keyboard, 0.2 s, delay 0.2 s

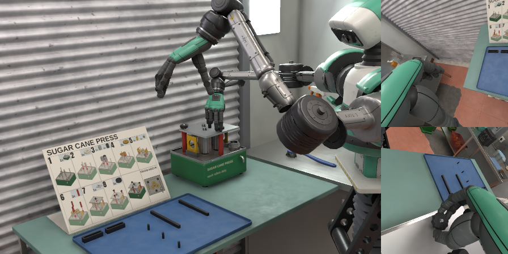R 98 509 1843, -1 100 0, -15 0 -99, 26, tips 15 25 125, 24 67 126, 6 65 126, -10 41 66, -21 39 59. L -19 214 1112, 0 100 0, 100 0 -7, 96, tips 15 12 123, 21 -106 124, 4 -106 125, -13 -107 122, -28 -104 102. Base. Camera 739, -1 26 96, 100 4 0

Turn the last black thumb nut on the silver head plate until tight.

R> s1 e24 x18 thumb 2 9 -4 index 0 -4 -2 middle 0 -4 -2 ring 0 0 -2 little 0 0 -1
